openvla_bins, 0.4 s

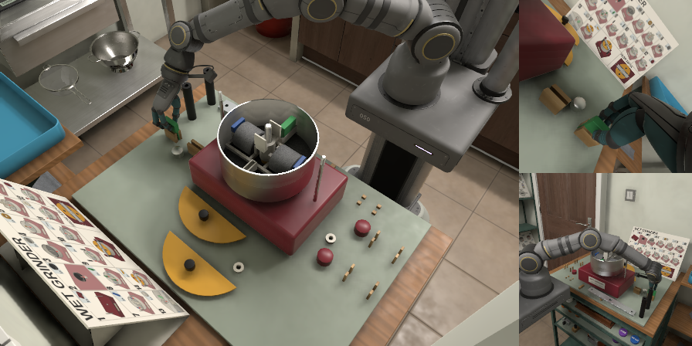R -222 -124 1031, 0 58 81, -65 62 -44, 10, tips 13 26 104, 20 49 106, 5 49 105. Base. Camera 828, 0 -59 -81

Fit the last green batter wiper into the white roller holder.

128 119 116 128 128 128 0 128 128 128 128 128 128 128 128 128 128 128 128
